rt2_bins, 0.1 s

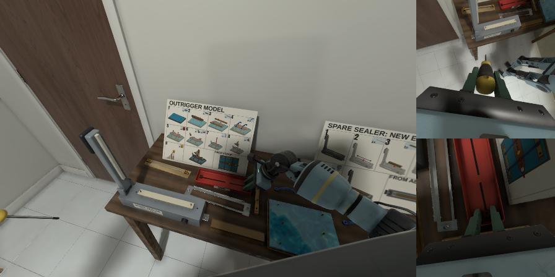R 482 -253 19, 20 43 -88, 91 -42 0, 21. L 315 390 352, 27 -39 -88, -82 -57 0, 33. Base. Head -10 41. Camera 108 -15 642, 74 -14 -66, -18 -98 0

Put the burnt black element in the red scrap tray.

0 128 129 140 128 128 128 206 128 128 128 128 128 128 255 128 128 128 128 128
